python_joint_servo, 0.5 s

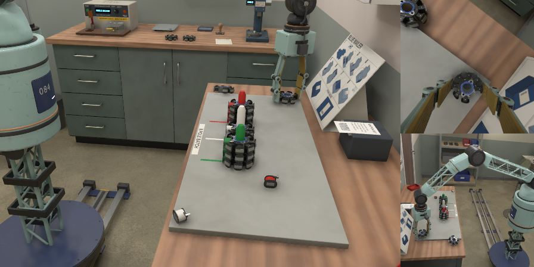R joints -14 66 67 0 48 -105, 990 232 893, 0 0 -100, 88 47 0, 86. Torso joints 262. Base. Camera 806 -1071 1384, -10 88 -46, 99 12 1
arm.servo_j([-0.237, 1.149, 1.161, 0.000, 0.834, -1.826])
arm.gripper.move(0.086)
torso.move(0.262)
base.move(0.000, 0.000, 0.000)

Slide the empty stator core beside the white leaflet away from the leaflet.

arm.servo_j([-0.237, 1.152, 1.160, 0.000, 0.832, -1.826])
arm.gripper.move(0.099)
